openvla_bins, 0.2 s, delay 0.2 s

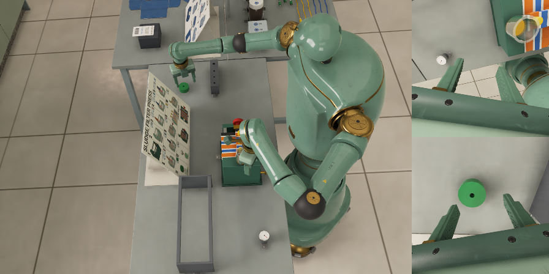R -99 -270 2073, 11 57 81, 95 -31 8, 74. L 164 101 1526, 7 58 81, 47 -74 49, 56. Base. Camera 1584, -7 -58 -81

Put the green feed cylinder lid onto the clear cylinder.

128 128 129 128 128 128 172 134 143 121 124 94 81 129 128 128 128
